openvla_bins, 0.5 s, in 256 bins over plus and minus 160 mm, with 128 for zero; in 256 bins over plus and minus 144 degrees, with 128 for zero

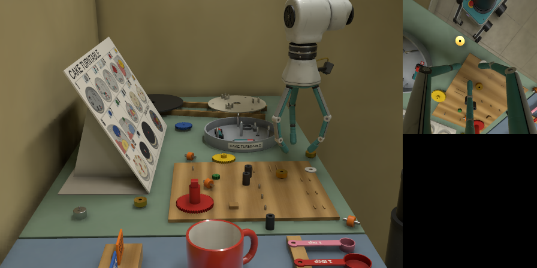R 219 25 1075, 1 94 35, 4 35 -94, 50, tips 0 -32 200, 27 15 200, -28 16 200. Base. Camera 459, -1 -94 -35

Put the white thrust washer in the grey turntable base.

140 145 119 128 128 128 74 128 128 128 128 128 128 128 128 128 128 128 128
